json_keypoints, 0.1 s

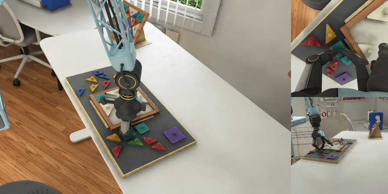R 559 -148 65, 5 5 -100, 62 78 7, 7, tips 0 -17 176, 30 118 163, 0 14 178, -30 118 163. Base. Camera 229 -751 822, 42 63 -65, 87 -49 8
{"arm": {"points": [553.4, -154.0, 184.2, 550.8, -158.6, 63.5, 567.9, -137.2, 65.5], "thumb": [0.0, -17.1, 175.8], "index": [30.3, 117.7, 162.6], "middle": [0.0, 13.7, 178.4], "ring": [-30.3, 117.5, 162.8]}, "base": [0.0, 0.0, 0.000]}

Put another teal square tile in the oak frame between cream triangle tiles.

{"arm": {"points": [552.5, -142.8, 210.1, 552.2, -144.5, 89.7, 564.6, -128.8, 91.1], "thumb": [0.0, -13.6, 174.9], "index": [30.3, 111.7, 167.6], "middle": [0.0, 8.0, 176.6], "ring": [-30.3, 111.7, 167.0]}, "base": [-0.1, 0.0, 0.000]}
